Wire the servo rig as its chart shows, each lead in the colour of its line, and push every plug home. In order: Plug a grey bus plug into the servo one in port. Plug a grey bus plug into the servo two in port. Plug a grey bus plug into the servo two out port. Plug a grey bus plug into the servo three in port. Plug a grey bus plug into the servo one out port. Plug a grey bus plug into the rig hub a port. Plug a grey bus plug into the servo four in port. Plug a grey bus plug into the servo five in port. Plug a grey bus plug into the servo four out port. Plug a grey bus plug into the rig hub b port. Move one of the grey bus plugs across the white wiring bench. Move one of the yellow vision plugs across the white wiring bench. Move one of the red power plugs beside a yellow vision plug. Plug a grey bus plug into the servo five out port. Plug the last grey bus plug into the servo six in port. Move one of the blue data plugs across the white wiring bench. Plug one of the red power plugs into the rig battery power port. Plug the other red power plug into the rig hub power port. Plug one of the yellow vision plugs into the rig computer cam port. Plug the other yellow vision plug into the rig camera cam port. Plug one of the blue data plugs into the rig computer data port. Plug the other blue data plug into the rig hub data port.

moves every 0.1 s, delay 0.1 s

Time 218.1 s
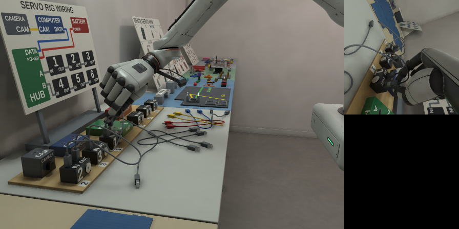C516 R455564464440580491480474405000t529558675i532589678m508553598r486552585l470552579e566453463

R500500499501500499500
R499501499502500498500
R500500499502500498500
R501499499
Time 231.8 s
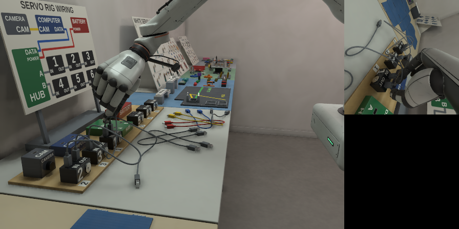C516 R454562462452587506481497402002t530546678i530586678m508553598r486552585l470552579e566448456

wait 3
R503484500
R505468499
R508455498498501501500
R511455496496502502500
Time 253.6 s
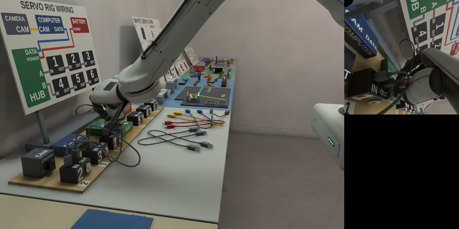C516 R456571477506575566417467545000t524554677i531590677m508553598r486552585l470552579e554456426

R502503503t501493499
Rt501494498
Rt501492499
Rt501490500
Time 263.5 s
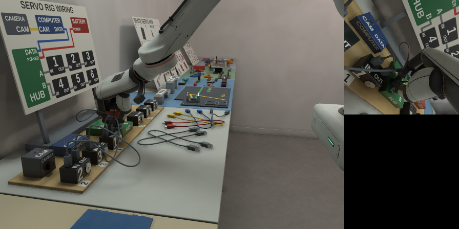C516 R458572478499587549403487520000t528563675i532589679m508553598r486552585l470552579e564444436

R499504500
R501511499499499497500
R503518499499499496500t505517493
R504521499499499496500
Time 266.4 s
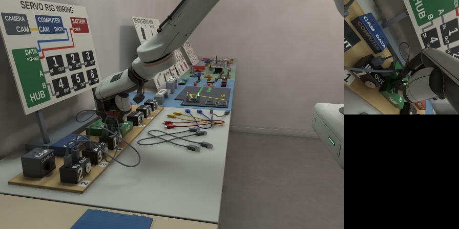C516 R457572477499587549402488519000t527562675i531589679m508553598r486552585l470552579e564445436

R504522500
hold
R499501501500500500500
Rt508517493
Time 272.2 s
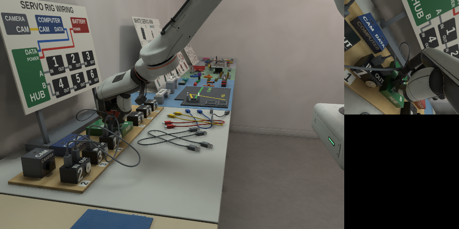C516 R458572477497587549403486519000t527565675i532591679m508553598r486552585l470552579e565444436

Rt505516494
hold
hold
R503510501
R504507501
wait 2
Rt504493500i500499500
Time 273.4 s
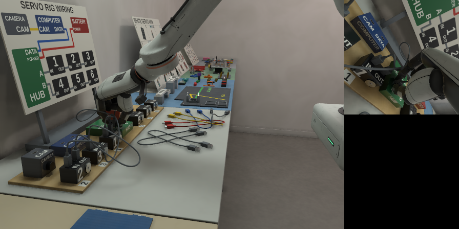C516 R458572478498587549403487519000t531561673i532592680m508553598r486552585l470552579e565444436

Rt510480504
hold
Rt501502503i499500500
Rt501505502
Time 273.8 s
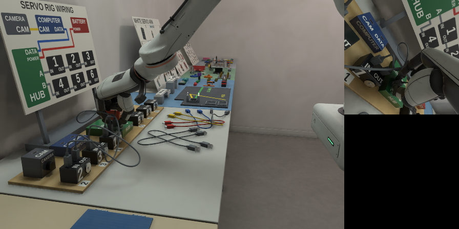C516 R458572478498587549403487519000t532558673i532591680m508553598r486552585l470552579e565444436

Rt502504502i500500499
Rt504498503
Rt507489504i501496499
R502508502t507481504i501494499
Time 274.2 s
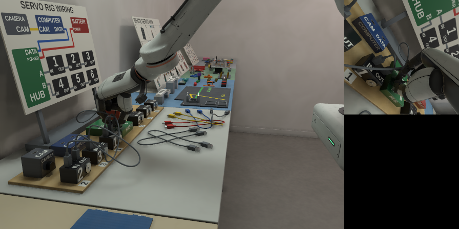C516 R459572477498587549403487519000t530564675i532594680m508553598r486552585l470552579e565443436

Rt509486502i500500499
Rt510488501i500504500
Rt511486501i498506500
Rt512483502i499505501
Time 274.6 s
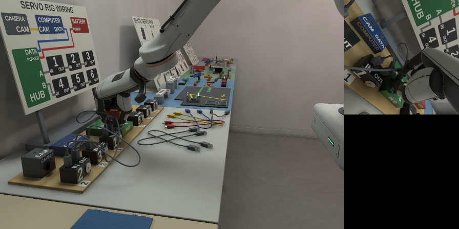C516 R458572478498587549403487519000t532561675i533595679m508553598r486552585l470552579e565444436

Rt511477504i500501501
Rt511477504
Rt510476504i500498500
Rt510476504
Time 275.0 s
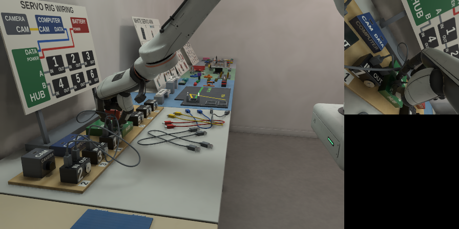C516 R458571478498587549403487519000t533556674i532597680m508553598r486552585l470552579e565444436

Rt509476504
Rt508477504
Rt507479505
Rt506482505
Rt506485505
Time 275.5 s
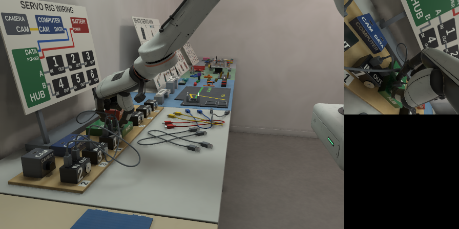C516 R458571478498587549403487519001t533552674i532596680m508553598r486552585l470552579e565444436

R503509501t505485505
R498505502t505483505
R495502503500500498500t504479505
R497500503500500497500t503476504
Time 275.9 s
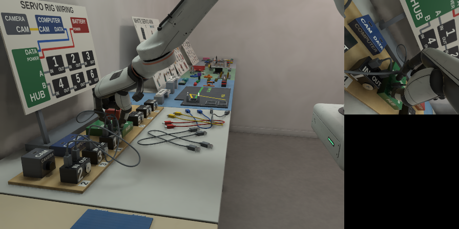C516 R456570477499587549403488519005t533548678i532596680m508553598r486552585l470552579e565444436

R500497502500500496500t501478502
R502493501500500496500t500489500
R500489501500500496500t497504498i500500499
R499488501499499497500t496513498i499502499
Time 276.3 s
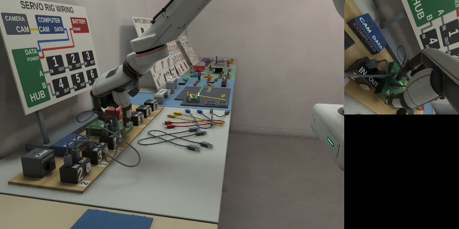C516 R456568478504587548402494519024t534529680i532596680m508553598r486552585l470552579e565444436

R500493500499499498500t497513497i498503499
Rt498509498i498502499
hold
hold
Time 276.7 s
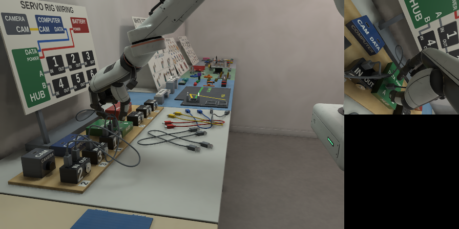C516 R455566478506588548402497519011t530544677i530598678m508553598r486552585l470552579e565443436

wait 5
Rt500502500i501495501
hold
Ri501495501
Ri500495500
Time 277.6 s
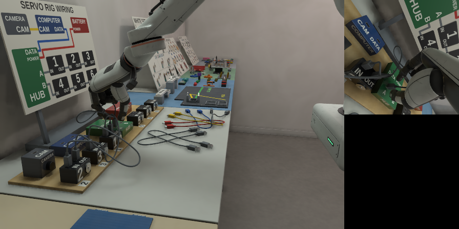C516 R455566478506588548402497519006t530545677i531593679m508553598r486552585l470552579e565443436

Ri500495500
Ri500495500
Ri500495500
Ri500495500
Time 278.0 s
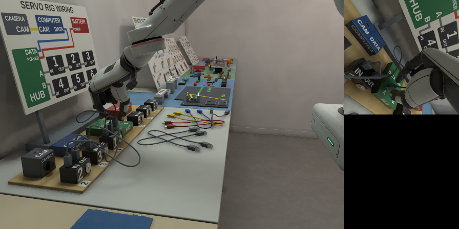C516 R455566478506588548402497519003t530545677i531587679m508553598r486552585l470552579e565443436

Ri499495500
Ri499494500
Ri499493499
hold
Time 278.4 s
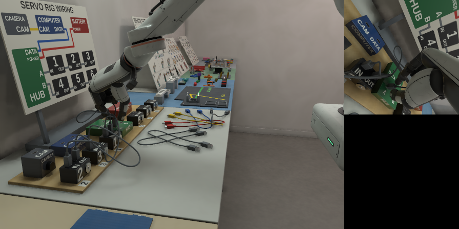C516 R455566478506588548402497519000t530546677i530581679m508553598r486552585l470552579e565443436

Ri500496498
R502500499i500496498
Ri500496498
Ri500495498
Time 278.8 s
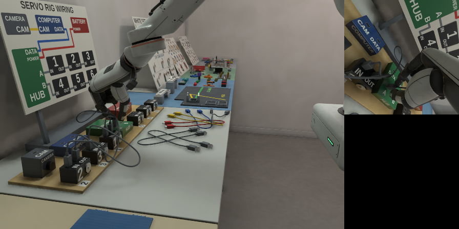C516 R455566478506588548402497519000t530546677i530578678m508553598r486552585l470552579e565443436

Ri500494499
Ri500505501
hold
Ri498505501
R501499501i498505500
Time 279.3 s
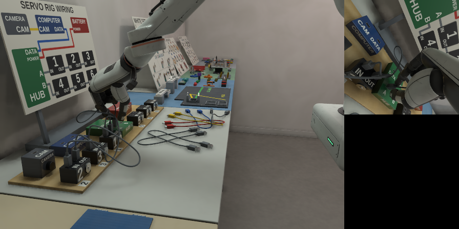C516 R456566478506588548402497519000t530546677i530582679m508553598r486552585l470552579e565443436

Ri500505500
Ri501505500
Ri501501500
hold
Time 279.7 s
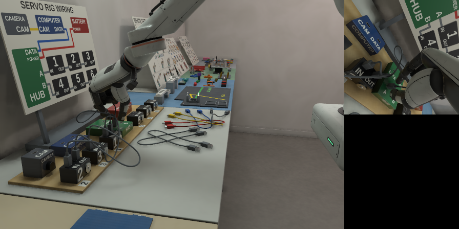C516 R456566478506588548402497519003t530546677i529587679m508553598r486552585l470552579e565443436

Ri500499499
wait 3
R503498500500501500500
R504496500
R504496500
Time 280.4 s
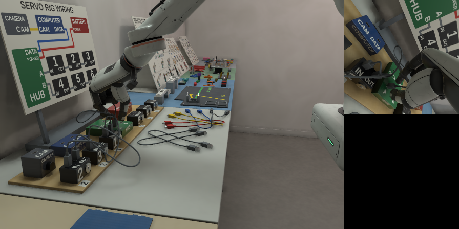C516 R456566478506588548402497519003t530546677i529586678m508553598r486552585l470552579e566443436

R502498500
hold
hold
Rt500512499i501495500
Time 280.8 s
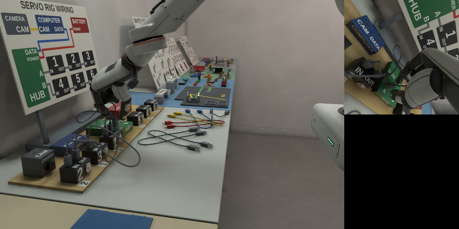C516 R457565478507588548402497519003t530546677i529586678m508553598r486552585l470552579e566442436

Rt500515498i500489496
Rt500515497i500489496
Ri500489496
Rt501509498i500489496
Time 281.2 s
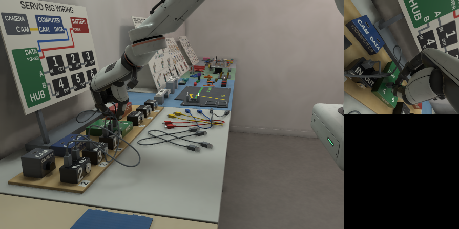C516 R456565478507588548402497519000t530558676i530580676m508553598r486552585l470552579e566442436

Rt501514496
Rt501518494
Rt503521492
Rt503523490
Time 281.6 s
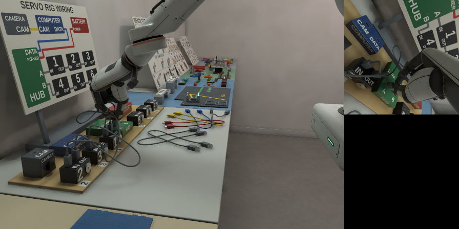C516 R457565478506588548402497519000t531560676i531581677m508553598r486552585l470552579e566442436

Rt503524489
hold
hold
R501500502
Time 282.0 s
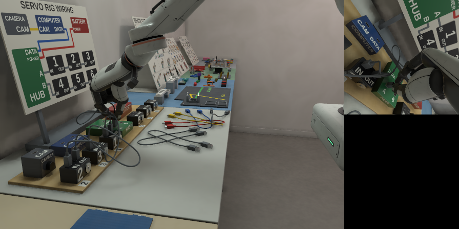C516 R457565478506588548402497519000t531561675i531582677m508553598r486552585l470552579e566442436

R501500503
R501501503
R501503501
R501505500
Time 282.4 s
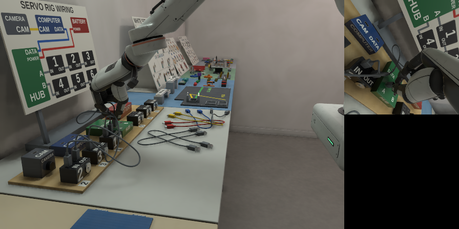C516 R456565479506588548402497519000t531561675i531582677m508553598r486552585l470552579e566443436

R501507500t499503499
R502508501t499504498
R503509501t499506498
R503509501t501510496
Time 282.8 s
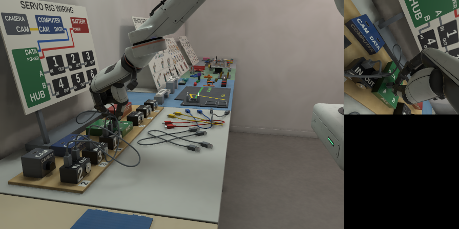C516 R456567479506588548402496519000t530558676i531580676m508553598r486552585l470552579e565443436

R502509500t502514495
Rt503518493
R503508501
hold
hold
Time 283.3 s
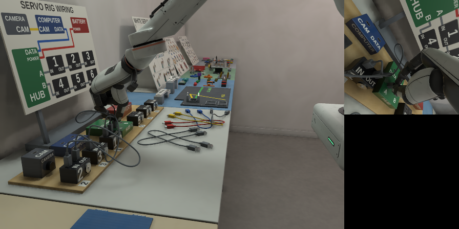C516 R456567478506588548402496519000t530559675i531580676m508553598r486552585l470552579e565444436

R503505501
R503502501
R503502501
hold
hold
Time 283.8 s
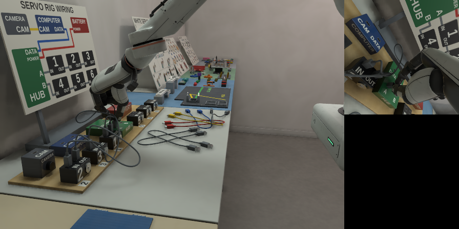C516 R456567478506588548402496519000t530559675i531580676m508553598r486552585l470552579e565443436

Rt505490500i499505500
Rt509491499i498505500
Rt511491499i498505500
Rt502489501i499505500
Rt495495502i501505500
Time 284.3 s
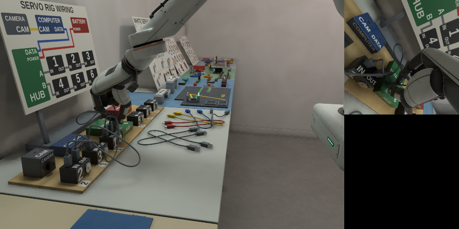C516 R456568479507588548402497519000t539551675i529585676m508553598r486552585l470552579e565444436

Rt492497502i501504500
Rt493501501i501501501
Ri500497501
hold
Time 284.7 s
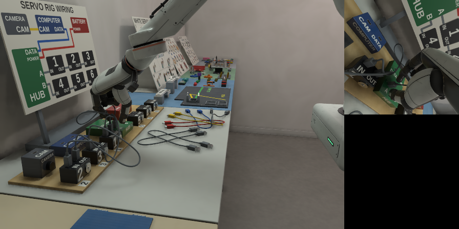C516 R457568479507588548402497519005t532545677i530590676m508553598r486552585l470552579e565444436

Ri500498501
Rt499500501i500501501
Ri500501501
R501497500t499500500
R502486500
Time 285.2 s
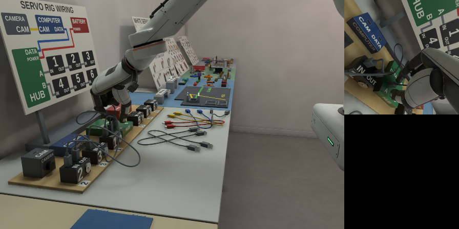C516 R457568479507588548402497519003t530546678i530588678m508553598r486552585l470552579e565443436

R504473499
R506462499
R509457498500498499500
R514460498501493500500
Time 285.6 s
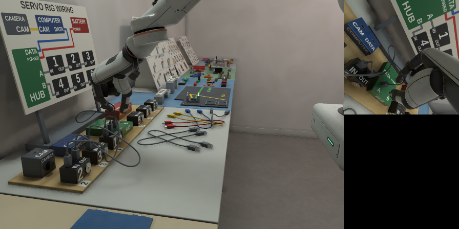C516 R458555478506588548402496519003t529546677i530588678m508553598r486552585l470552579e573436435

R519469497502488501500
R522479497502485501500
R522486496501484500500
R523490497500484500500
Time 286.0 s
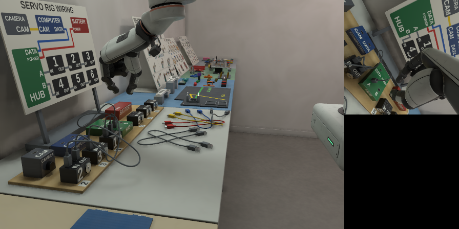C516 R465543477495586551400494499003t529546677i530588678m508553598r486552585l470552579e588427435

R523491497500484500500
R522493497499486499500
R519494497499487499500
R519493497499487499500
